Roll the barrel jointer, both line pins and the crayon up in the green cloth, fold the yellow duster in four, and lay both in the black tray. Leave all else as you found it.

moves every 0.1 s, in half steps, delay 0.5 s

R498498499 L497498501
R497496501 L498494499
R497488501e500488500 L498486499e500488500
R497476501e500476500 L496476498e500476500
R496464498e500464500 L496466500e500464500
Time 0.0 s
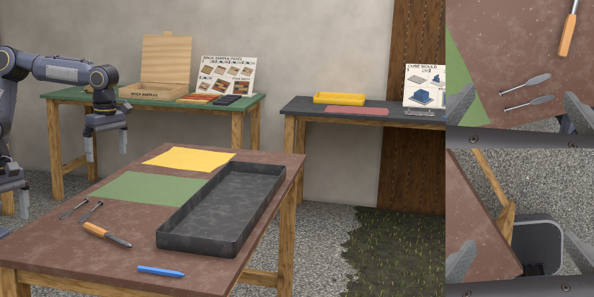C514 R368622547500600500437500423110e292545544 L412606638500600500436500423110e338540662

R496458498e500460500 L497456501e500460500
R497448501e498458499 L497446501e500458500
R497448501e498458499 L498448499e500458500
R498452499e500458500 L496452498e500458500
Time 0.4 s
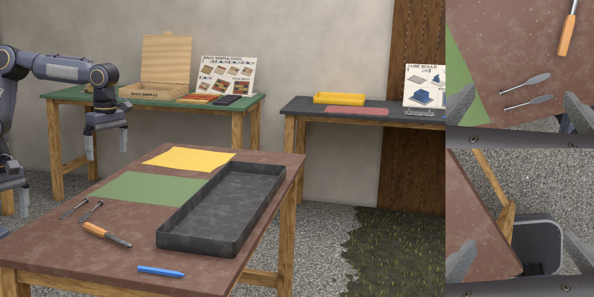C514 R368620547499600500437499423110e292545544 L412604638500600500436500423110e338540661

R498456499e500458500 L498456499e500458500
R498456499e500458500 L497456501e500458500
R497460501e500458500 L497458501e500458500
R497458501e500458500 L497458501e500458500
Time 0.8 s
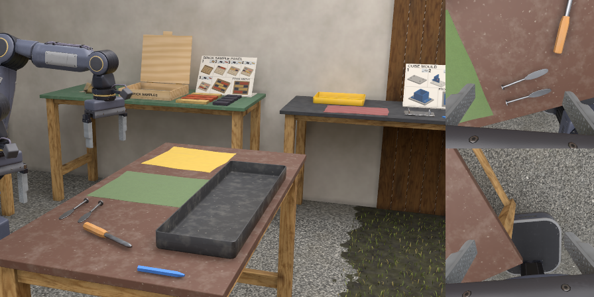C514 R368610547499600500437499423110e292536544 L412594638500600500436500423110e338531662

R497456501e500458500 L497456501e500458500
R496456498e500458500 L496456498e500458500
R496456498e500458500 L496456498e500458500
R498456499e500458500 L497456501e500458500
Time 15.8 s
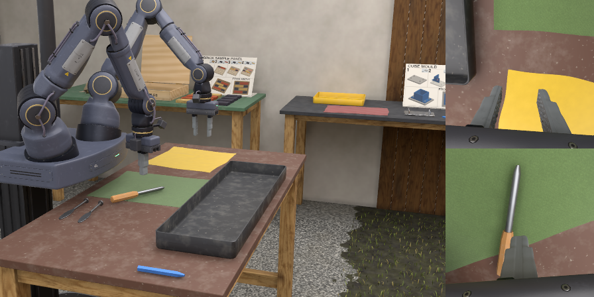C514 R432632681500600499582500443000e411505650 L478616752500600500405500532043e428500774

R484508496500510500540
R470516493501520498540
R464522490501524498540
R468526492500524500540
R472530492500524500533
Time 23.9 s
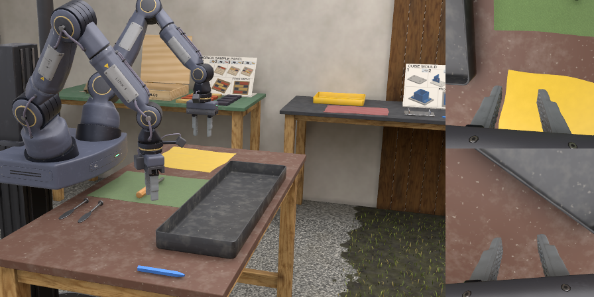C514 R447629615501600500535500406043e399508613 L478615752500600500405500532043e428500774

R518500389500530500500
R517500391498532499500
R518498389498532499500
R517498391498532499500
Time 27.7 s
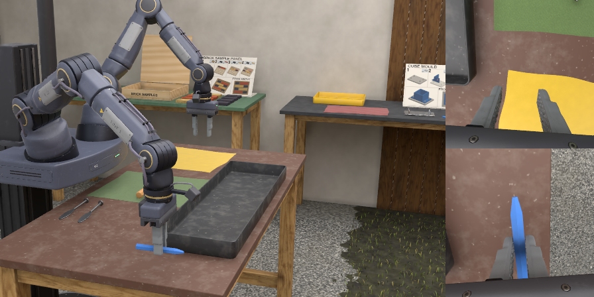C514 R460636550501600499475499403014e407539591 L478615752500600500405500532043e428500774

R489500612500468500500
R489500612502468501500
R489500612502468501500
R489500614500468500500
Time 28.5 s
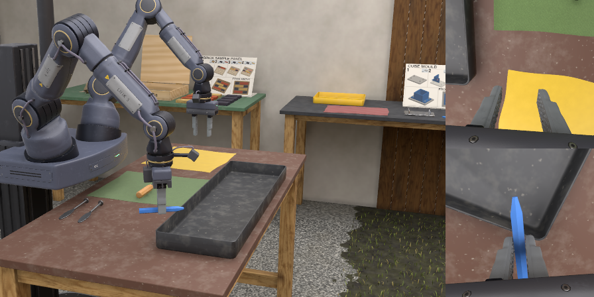C514 R456630595500600500521500402014e402516605 L478615752500600500405500532043e428501774

R489502612502468501500
R489502612500468500500
R489500612500468500500
R488500613500468500500
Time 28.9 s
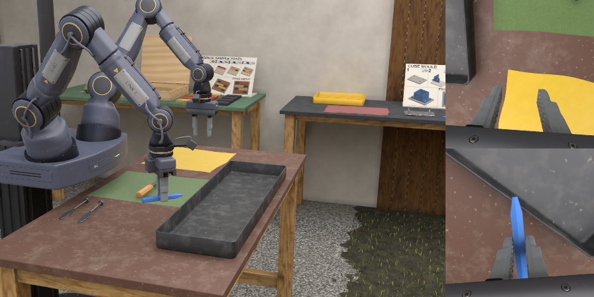C514 R454631619501600499544499410014e404511614 L478615752500600500405500532043e428501774

R490500610500470500500
R488500613502468501500
R488500609502468501500
R490500610501468498500
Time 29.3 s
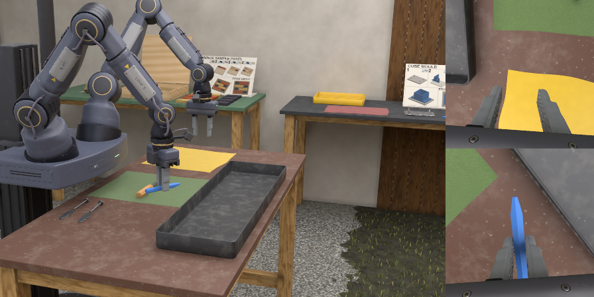C514 R452631644500600500564500423014e408509624 L478615752500600500405500532043e428501774

R489502612501468498500
R489502612500468500500
R490504610502470501500
R490522605503478499500
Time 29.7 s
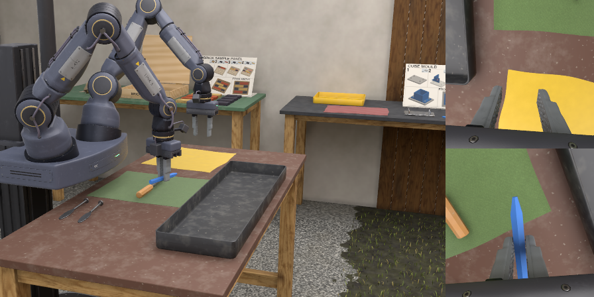C514 R450631668500600500580500440014e414509636 L478616752500600500405500532043e428501774

R489546589501490498500
R491566561500496500500
R495574531
R498562508
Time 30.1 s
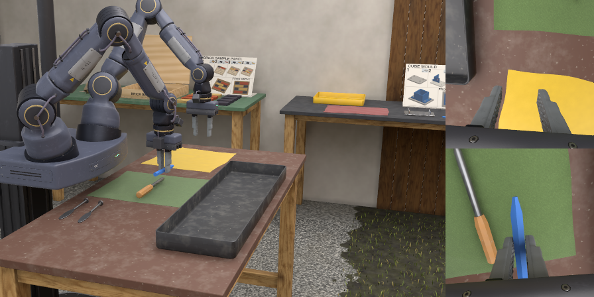C514 R449632692500600499592500461014e418512650 L478616752500600500405500532043e428501774

R497546501501500498510
R498524499501500498509
hold
hold
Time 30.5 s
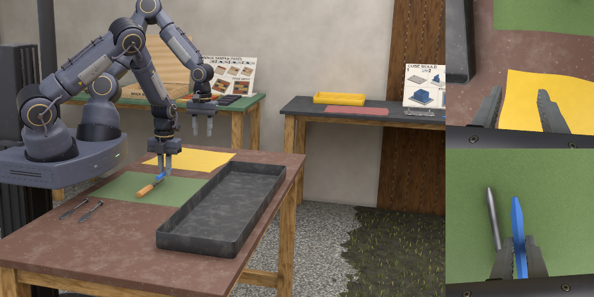C514 R447643708500600500595500468014e424520666 L478616753500600500405500532043e428501774

hold
hold
hold
hold
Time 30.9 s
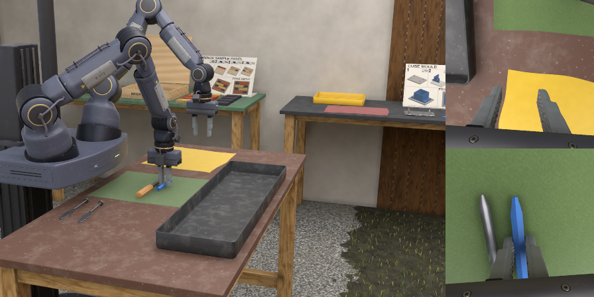C514 R447651709500600500595500468014e428527671 L478616752500600500405500532043e428501774

R498452499
R497406496500500500503
R493392478
R486406454
R480442426500498500500
R474474403
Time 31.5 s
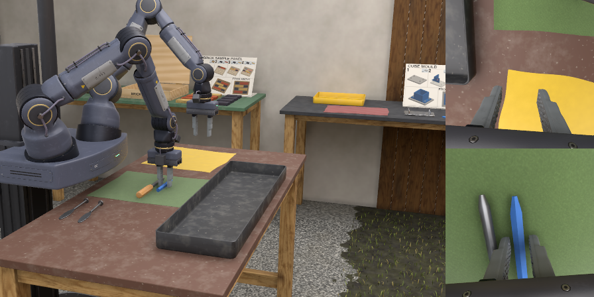C514 R447651709500600500595500468023e428527671 L478616752500600500405500532043e428501774

R470494389
R470498389500500500504
R471498388500498500500
R470500389
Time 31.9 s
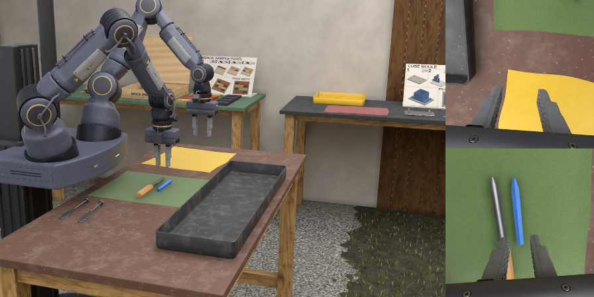C514 R446631704500600500595500468026e419513660 L478616752500600500405500532043e428501774

R471500392
R470500389499500502503
R470498389
R470498389498498499500
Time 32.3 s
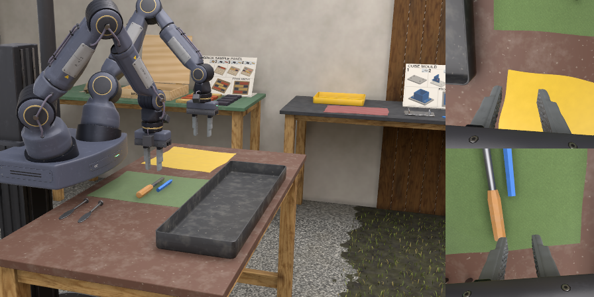C514 R440628679501600500595500469030e412507645 L478616752500600500405500532043e428501774

R470500389498498499500
R472500390500498500503
R472500390
R470498389
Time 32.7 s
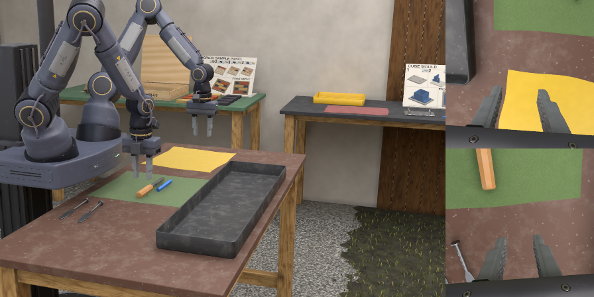C514 R434628656500600501595500470033e403504629 L478616752500600500405500532043e428501774

R471498392
R473498393498498499500
R470500389
R471500392497498501503
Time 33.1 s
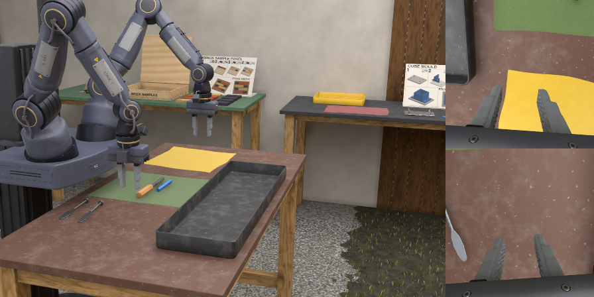C514 R428628633500600501596500471036e392503616 L478616752500600500405500532043e428501774

R473498393
R473498393
R470498389
R471500392500498500500
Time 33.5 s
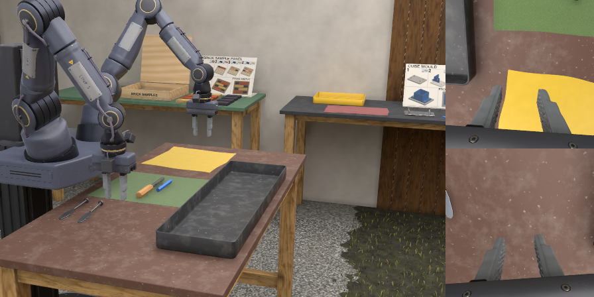C514 R422628609501600501596500472036e380503608 L478615752500600500405500532043e428501774

R473498393
R472498390
R471498392498498499500
R473500402
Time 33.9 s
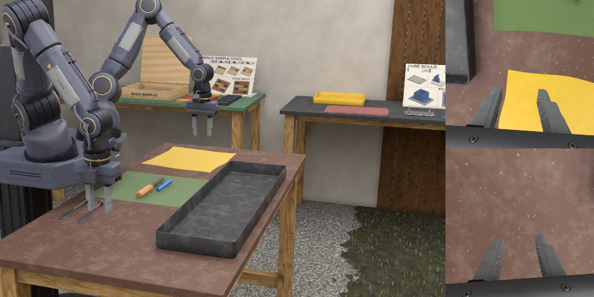C514 R416628588500600500596500472039e373506601 L478615752500600500405500532043e428501774

R483500439
hold
hold
R498498504
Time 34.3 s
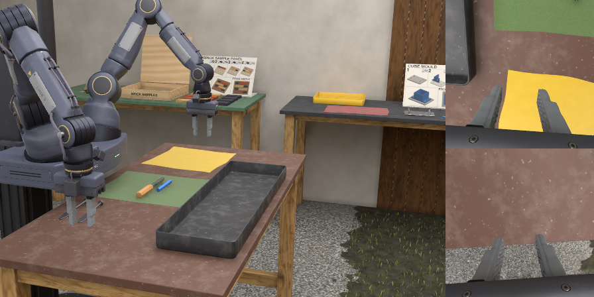C514 R410628562500600501596500473039e368511595 L478615752500600500405500532043e428501774

hold
B498505500
R499498502 B494513500
B490523500
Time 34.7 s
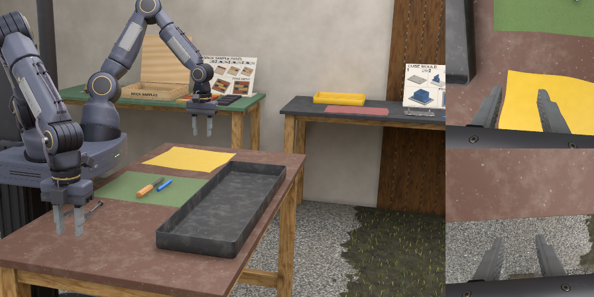C514 R407628551500600501597500474039e366515590 L478615752500600500405500532043e428501774

B486532500
B483541500
B480547500
B478553500
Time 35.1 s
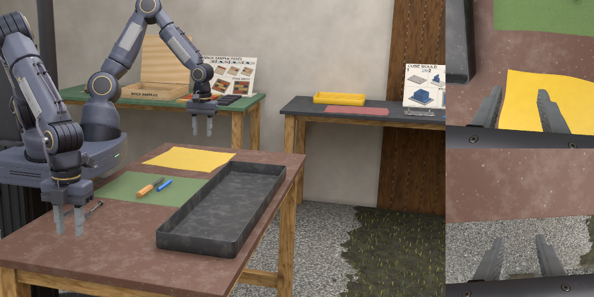C514 R407629552500600500597500474039e366515591 L478615753500600500405500532043e428501775

B475559499
B474561499
B473562500
B473563500
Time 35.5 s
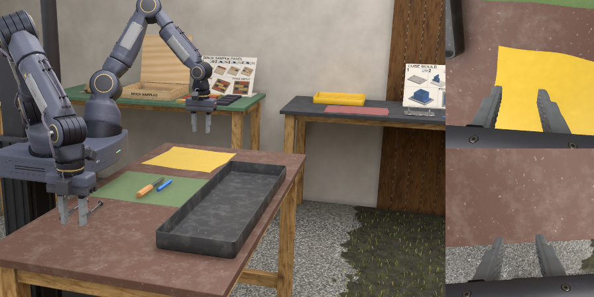C514 R405628568500600500597500474039e365514605 L477615769500600500405500532043e427501789

B474561500
B475559500
B476555500
B479550500
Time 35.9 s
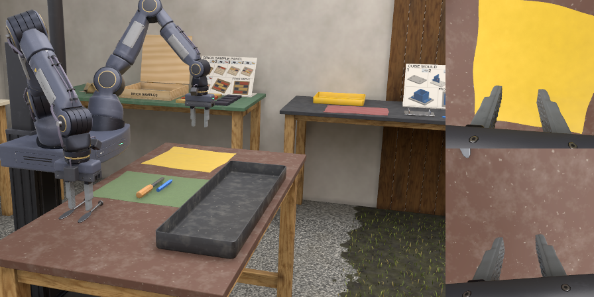C514 R402628596500600500596500474039e362515632 L474615797500600500405500532043e424501815

B482543500
B485535500
B488526500
B493517500
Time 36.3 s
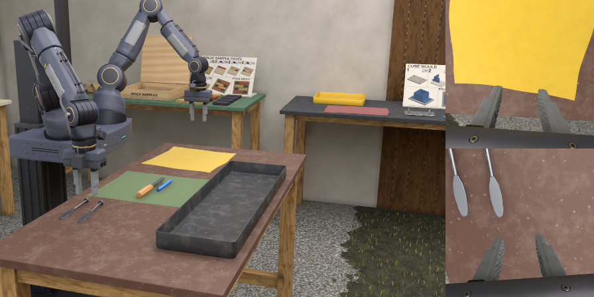C514 R400628621500600500596500474039e360515660 L472615822500600500405500532043e422501844

B497508500
hold
hold
hold
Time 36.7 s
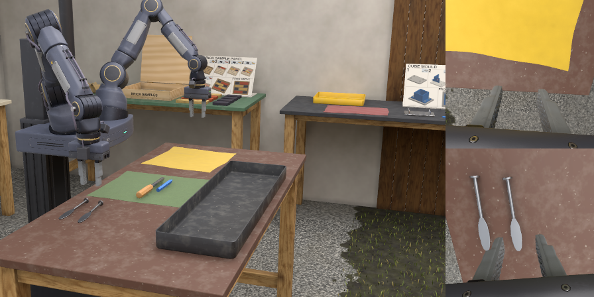C514 R398628643500600500596500474039e358515681 L470616844500600500405500532043e420501865

hold
hold
hold
hold
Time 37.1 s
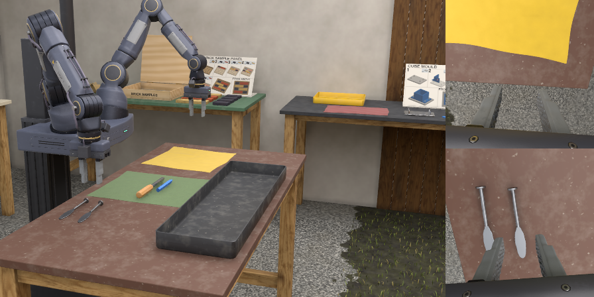C514 R398628646500600500596500474039e358515686 L470616847500600500405500532043e420501870

R496536503500498500500
R494574506500496500500
R494588508500496500500
R494576506500496500500
R496562507
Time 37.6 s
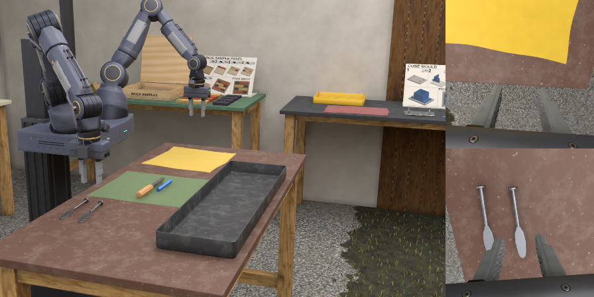C514 R398628646500600500596500474039e358515686 L470615847500600500405500532043e420501870

R496544503
R498526504498500499500
R499512502
hold
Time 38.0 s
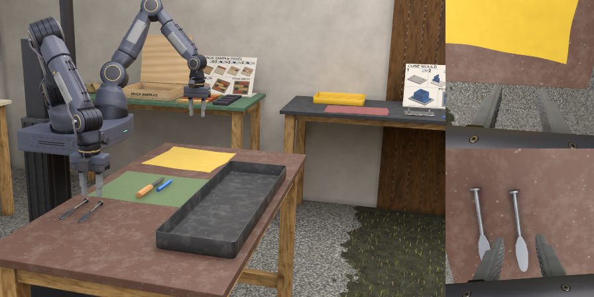C514 R397641647500600500597500476039e361521681 L470615847500600500405500532043e420501870

hold
R497498501500500500461
hold
hold
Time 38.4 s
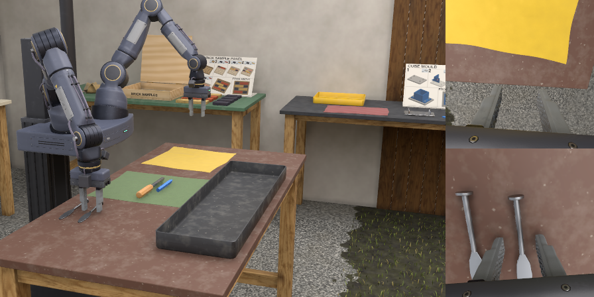C514 R397651648500600500597500477039e363528677 L470615847500600500405500532043e420501870

hold
hold
hold
hold
hold
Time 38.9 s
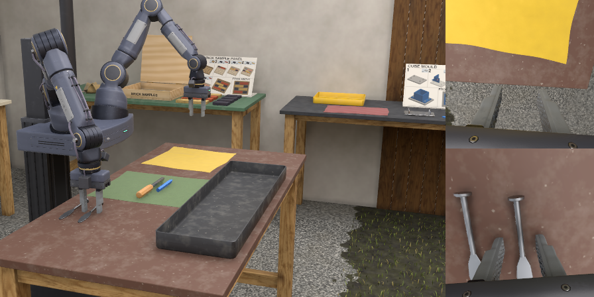C514 R397652648500600500597500477039e363528677 L470615847500600500405500532043e420501870

R499490502
R499450502
R499414502
R499430502
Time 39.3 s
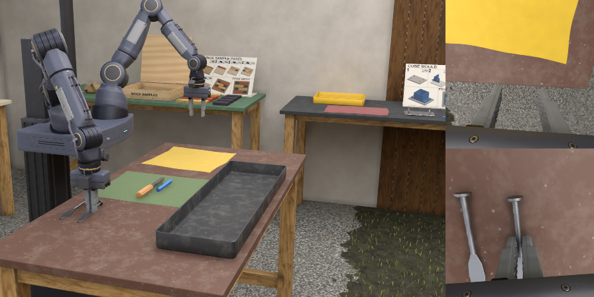C514 R397652648500600500597500477006e363528677 L470615847500600500405500532043e420501870

hold
R500498500
hold
R500492504
R513466518
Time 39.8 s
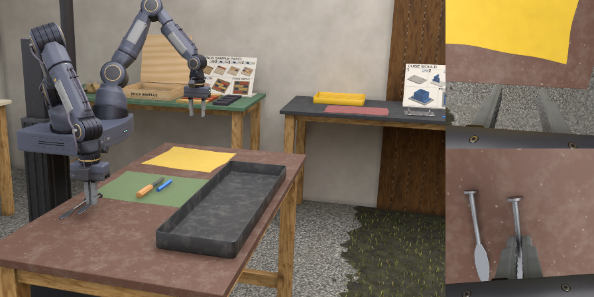C514 R397643648500600500597500477006e361522680 L470615847500600500405500532043e420501870

R530440534500502500500
R548450555500504500500
R562474571
R569494575500502500500
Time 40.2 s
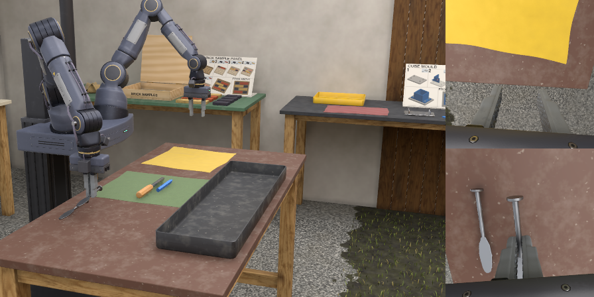C514 R397640648500600500597500477006e360520681 L470615847500600500405500532043e420501870

R569500575500504500500
R570502578
R567502574501502498500
R568502577501504498500
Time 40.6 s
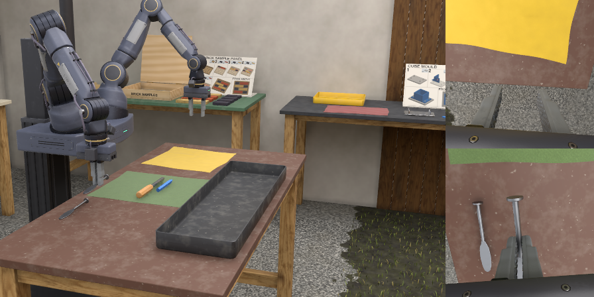C514 R403631655500600500597500475006e361514687 L470615847500600500405500532043e420501870

R569502579
R567500574500502500500
R569502575500504500500
R567504574
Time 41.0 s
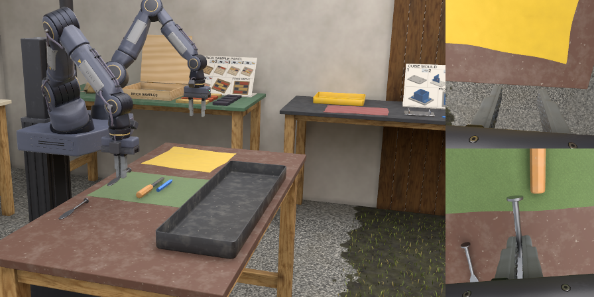C514 R418631670500600500596500473006e371513691 L470615847500600500405500532043e420501870

R569510575501504498500
R559530568
R550552556500502500500
R531566535
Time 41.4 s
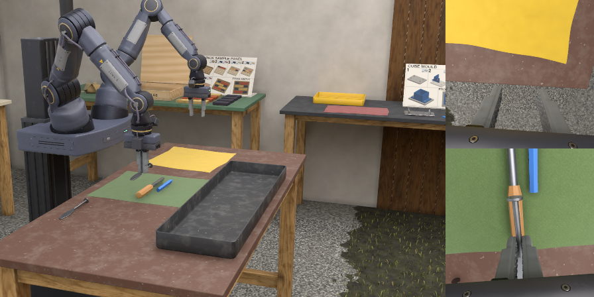C514 R433631687500600500596500471006e382514695 L470615847500600500405500532043e420501870

R515570519
R503556504
R500540500501500498510
R498520499500500500509
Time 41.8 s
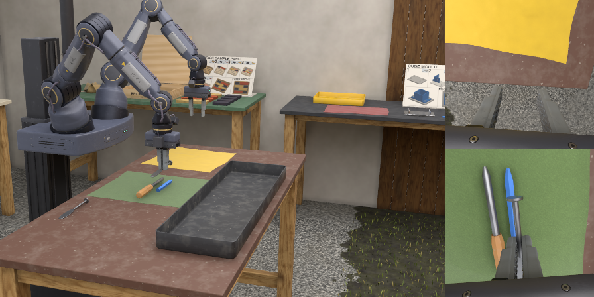C514 R448635702500600500595500468006e395518701 L470615847500600500405500532043e420501870

hold
hold
hold
hold
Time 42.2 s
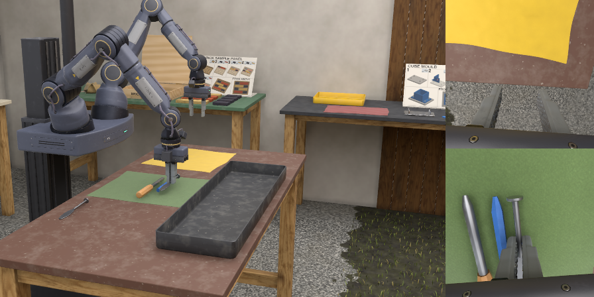C514 R453649707500600500595500468006e405527702 L470616847500600500405500532043e420501870

hold
hold
R497452501
R495408497501500498505
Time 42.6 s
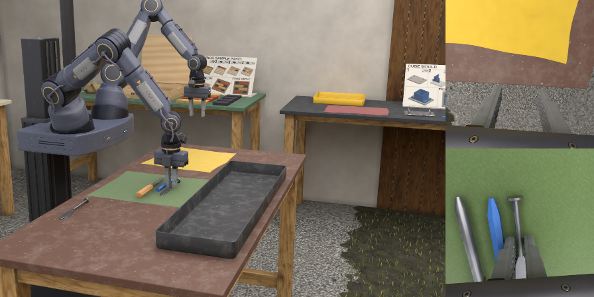C514 R453652707500600500595500468015e407529702 L470615847500600500405500532043e419501870

R483394489
R464408474500500500509
R442438456
R422472443500500500513
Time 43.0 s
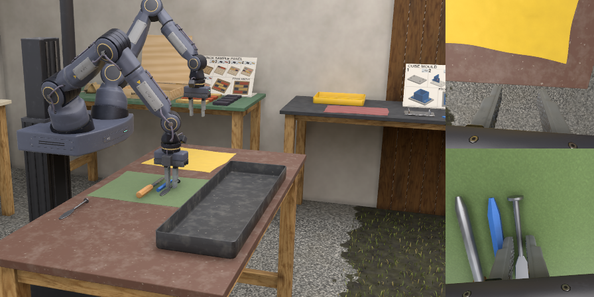C514 R453651707500600500595500468015e407529702 L470615847500600500405500532043e420501870

R412494435
R409498432499500502504
R409498432
R411498433500500500504
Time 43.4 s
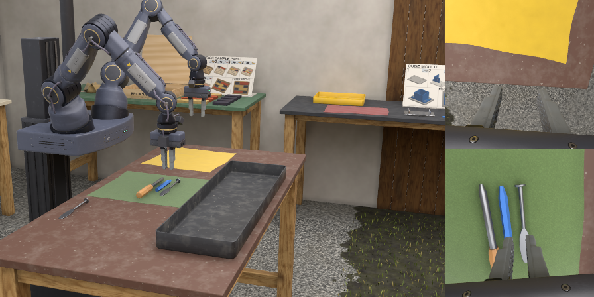C514 R449632704501600500595499468016e394516702 L470616847500600500405500532043e420501870

R412500435
R410500434500498500500
R411498433
R411498433
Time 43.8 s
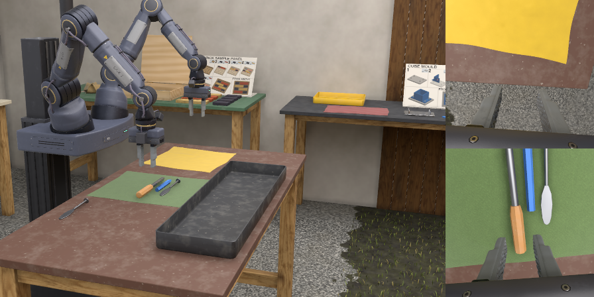C514 R432628691500600500595500468033e380511698 L470615847500600500405500532043e420501870

R410500434
R410500434
R413498434
R419498439
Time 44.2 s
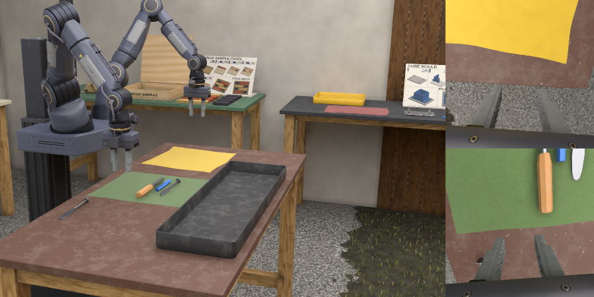C514 R413628677501600500595499469037e367508694 L470615847500600500405500532043e420501870

R447498463
R480498487
hold
hold
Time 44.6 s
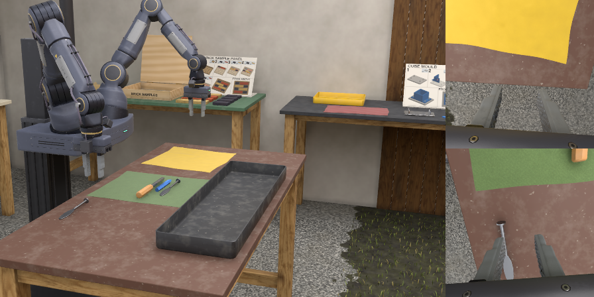C514 R394629662501600501595500469037e356508693 L470615847500600500405500532043e420501870

hold
hold
R501498503
hold
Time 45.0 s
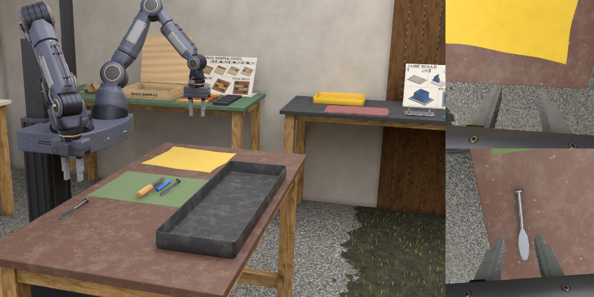C514 R382628654501600501595499469037e351508691 L470615847500600500405500532043e420501870

hold
hold
R499536502
R499574502
R500586500
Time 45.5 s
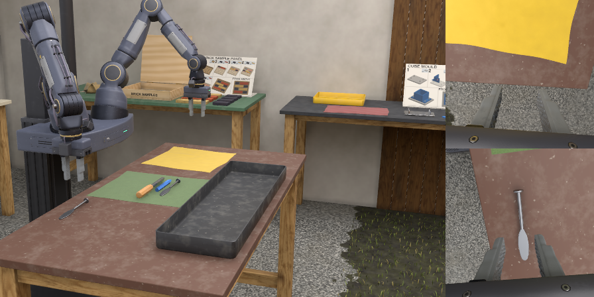C514 R383628654501600500595500469037e351508692 L470615847500600500405500532043e420501870

R501576498
R498560499
R499544502
R499526502
